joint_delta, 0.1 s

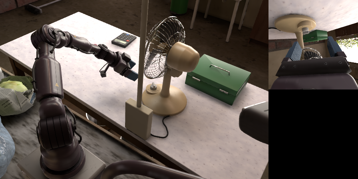R joints -57 63 -42 86 -25 30 100, 518 142 122, 58 -50 -64, 65 76 0, 80. Camera -228 -420 833, 60 45 -66, 62 -79 3

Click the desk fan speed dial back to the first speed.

R498498500500500502499500
